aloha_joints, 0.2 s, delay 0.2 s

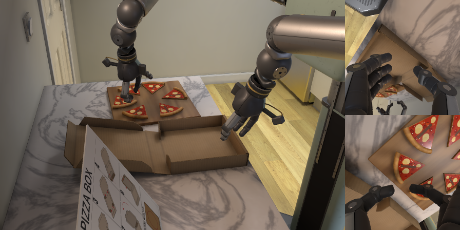R joints 110 23 -135 79 -69 25 -91, 586 -283 105, -13 -16 -98, -61 -77 20, 25, tips 0 -23 129, 23 103 129, 0 19 131, -23 102 129. L joints 105 40 -108 138 -60 -13 35, 401 71 144, 20 -29 -93, 86 51 3, 40, tips 0 30 145, 23 -28 147, 0 -28 146, -23 -28 147. Torso joints 789. Base. Camera 821 768 667, -29 -81 -51, -94 33 1
[1.828, 0.694, -1.891, 2.413, -1.043, -0.227, 0.614, 0.32, 0.000, 0.030, 0.145, 0.023, -0.028, 0.147, 0.000, -0.028, 0.146, -0.023, -0.028, 0.147, 1.916, 0.408, -2.364, 1.374, -1.205, 0.435, -1.594, 0.20, 0.000, -0.023, 0.129, 0.023, 0.103, 0.129, 0.000, 0.019, 0.131, -0.023, 0.102, 0.129, 0.789, 0.000, 0.000, 0.000]

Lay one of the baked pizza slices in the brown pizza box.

[1.826, 0.691, -1.892, 2.409, -1.043, -0.227, 0.614, 0.32, 0.000, 0.030, 0.145, 0.023, -0.028, 0.147, 0.000, -0.028, 0.147, -0.023, -0.028, 0.147, 1.863, 0.415, -2.335, 1.344, -1.211, 0.399, -1.609, 0.14, 0.000, -0.020, 0.128, 0.023, 0.101, 0.131, 0.000, 0.014, 0.129, -0.023, 0.101, 0.131, 0.788, 0.000, 0.000, 0.000]
